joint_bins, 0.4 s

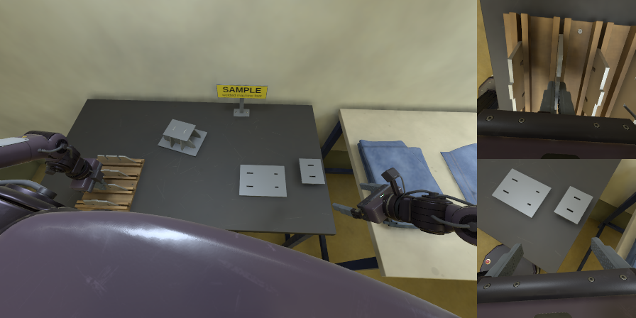R joints 21 79 -53 115 -33 -6 -122, 430 -243 1017, 37 44 -82, 77 -64 0, 110. L joints -3 81 -44 71 -43 5 1, 263 610 881, 0 0 -100, 97 26 0, 5. Torso joints 931. Base. Camera 118 21 1625, 48 15 -86, 29 -96 0

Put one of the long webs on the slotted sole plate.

128 128 128 128 128 128 128 255 122 143 129 143 132 133 139 0 128 128 128 128
